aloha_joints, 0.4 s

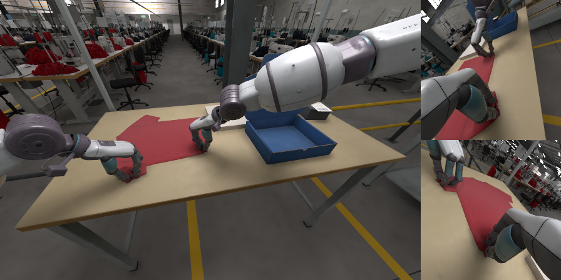R joints -26 139 49 115 79 -30 35, 716 -73 21, 0 -1 -100, 71 71 -1, 2, tips 21 43 154, 30 64 155, 6 68 154. L joints 98 68 -63 125 83 -60 0, 620 199 22, -1 0 -100, -58 82 0, 10, tips 21 -41 154, 30 -70 155, 6 -72 155. Torso joints 291. Base. Camera 257 -17 431, 76 -15 -63, -20 -98 0
[1.715, 1.189, -1.103, 2.189, 1.451, -1.043, -0.003, 0.08, 0.021, -0.041, 0.154, 0.030, -0.070, 0.155, 0.006, -0.072, 0.155, -0.448, 2.425, 0.856, 2.006, 1.384, -0.517, 0.604, 0.02, 0.021, 0.043, 0.154, 0.030, 0.064, 0.155, 0.006, 0.068, 0.154, 0.291, 0.000, 0.000, 0.000]

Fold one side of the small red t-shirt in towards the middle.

[1.710, 1.189, -1.106, 2.185, 1.449, -1.037, -0.007, 0.00, 0.022, -0.049, 0.153, 0.030, -0.060, 0.154, 0.005, -0.064, 0.155, -0.455, 2.428, 0.854, 2.001, 1.377, -0.513, 0.607, 0.00, 0.022, 0.047, 0.153, 0.030, 0.061, 0.154, 0.006, 0.061, 0.154, 0.291, 0.000, 0.000, 0.000]
